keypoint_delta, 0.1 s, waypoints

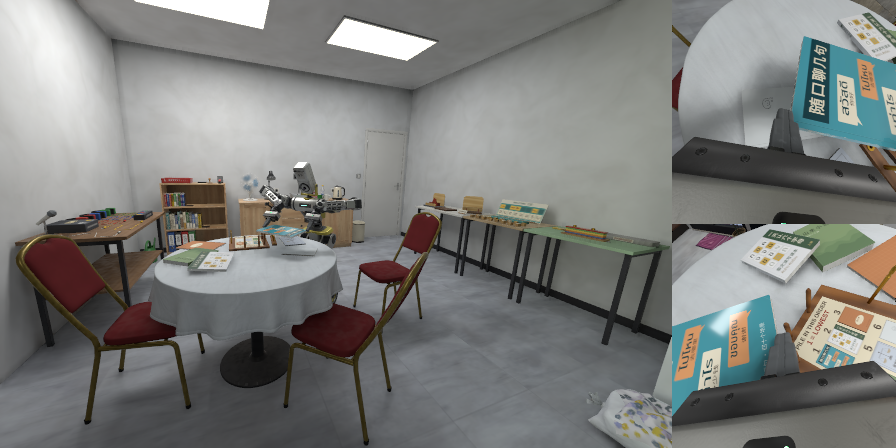R -478 390 1730, -35 63 -69, -88 3 47, 0. L -176 394 1683, -31 66 -68, -92 -3 40, 0. Base. Camera 537, 1 20 98, 100 -3 0

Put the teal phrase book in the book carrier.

R487482531495501503489503511 L459481499472496516469497510 B500500500
